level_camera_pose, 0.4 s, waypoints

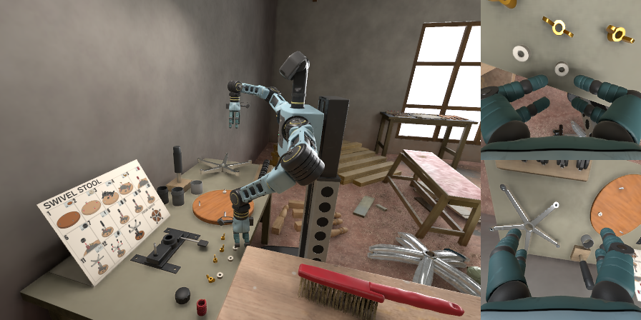R -30 280 1439, 0 100 0, -8 0 -100, 112, tips 19 -66 131, 19 66 131, -19 66 131, -19 -66 131. L 13 646 789, 0 100 0, -10 0 99, 31, tips 19 23 109, 19 -24 110, -19 -24 109, -19 23 109. Base. Camera 670, 1 34 94, 100 -2 0
R493570610500600500492500400112t500500500i500500500m500500500r500500500 L503662447500600500490500599031t500500500i500500500m500500500r500500500 B500500500

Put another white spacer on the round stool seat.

L503668448500600500490500599030
